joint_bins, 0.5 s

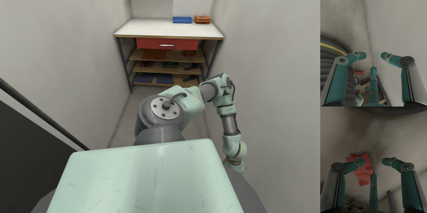R joints -18 27 -20 65 41 -48 24, 127 -369 148, 0 0 -100, 100 -7 0, 46, tips 0 -31 147, 27 16 146, -27 15 147. L joints 75 41 -127 109 44 -39 -59, 434 156 444, 27 -32 -91, 96 21 21, 40, tips 0 28 147, 24 -14 146, -24 -14 146. Torso joints 109. Base. Head 84 48. Camera 31 78 1142, 7 66 -74, 99 -11 0

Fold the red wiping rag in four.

122 125 141 127 131 128 149 83 128 128 128 128 128 128 128 128 128 128 128 128 128 128 128 128 72 128 128 128 128 128 128 128 128 128 128 128 128 128 128 128
